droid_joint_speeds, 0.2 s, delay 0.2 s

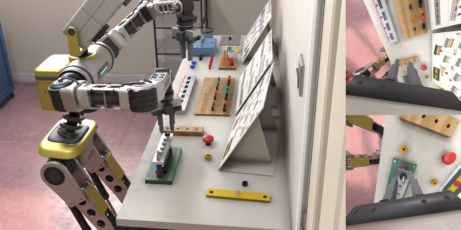R joints 97 18 -100 113 -87 80 -27, 337 -12 112, 1 0 -100, 86 51 0, 31. L joints 130 64 -106 111 -67 103 -72, 371 291 289, 0 0 -100, 88 -48 0, 23. Torso joints 383. Base. Camera 709 -1606 986, -19 87 -45, 98 19 -5

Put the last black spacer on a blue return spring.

[0.13, 0.17, 0.14, -0.13, 0.21, 0.13, 0.09, 0.72, 0.00, 0.00, 0.00, 0.00, 0.00, 0.00, 0.00, 0.79, -0.001, 0.000, 0.000, 0.00]
